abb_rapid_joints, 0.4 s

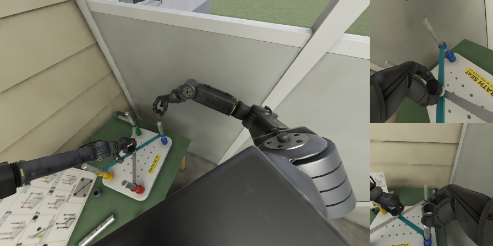R joints 34 45 -41 104 73 -52 31, 518 -109 364, -18 59 -78, 96 29 0, 27, tips 13 16 104, 20 55 105, 5 57 105, -8 36 47, -18 35 43. L joints 80 33 -127 93 36 -17 53, 492 89 194, -1 0 -100, -64 77 0, 33, tips 9 -16 104, 19 -61 105, 5 -62 105, -9 -36 47, -18 -35 43. Torso joints 835. Base. Camera 116 -34 834, 49 -28 -82, -49 -87 0
T_ROB_R: MoveAbsJ [34.1,45.4,-40.7,104.2,72.8,-51.6,30.8], vmax, fine, tool0;
T_ROB_R: g_MoveTo 26.9;
T_ROB_R: Set_thumb [13.0,16.3,104.4];
T_ROB_R: Set_index [19.9,54.8,105.4];
T_ROB_R: Set_middle [5.5,56.8,105.4];
T_ROB_R: Set_ring [-8.1,35.8,46.7];
T_ROB_R: Set_little [-18.2,35.0,42.6];
T_ROB_L: MoveAbsJ [79.8,33.0,-127.0,93.0,36.0,-16.9,53.4], vmax, fine, tool0;
T_ROB_L: g_MoveTo 32.8;
T_ROB_L: Set_thumb [9.1,-15.8,103.9];
T_ROB_L: Set_index [18.8,-60.7,104.9];
T_ROB_L: Set_middle [4.7,-61.7,105.0];
T_ROB_L: Set_ring [-8.8,-36.1,47.2];
T_ROB_L: Set_little [-18.3,-34.7,42.5];
Set_torso [835.0];
Set_base [0.0,0.0,0.0];

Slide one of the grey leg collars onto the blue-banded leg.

T_ROB_R: g_MoveTo 11.6;
T_ROB_R: Set_thumb [14.5,31.3,101.4];
T_ROB_R: Set_index [19.1,49.1,104.1];
T_ROB_R: Set_middle [5.0,49.6,102.8];
T_ROB_R: Set_ring [-8.1,35.9,46.4];
T_ROB_R: Set_little [-17.7,34.3,43.2];
T_ROB_L: MoveAbsJ [90.5,20.6,-148.5,82.2,23.6,13.4,61.9], vmax, fine, tool0;
T_ROB_L: g_MoveTo 17.8;
T_ROB_L: Set_thumb [15.7,-37.7,98.9];
T_ROB_L: Set_index [17.8,-49.3,102.3];
T_ROB_L: Set_middle [5.0,-51.3,102.2];
T_ROB_L: Set_ring [-9.0,-35.4,46.9];
T_ROB_L: Set_little [-18.0,-34.7,42.4];
Set_base [-0.1,0.0,0.0];
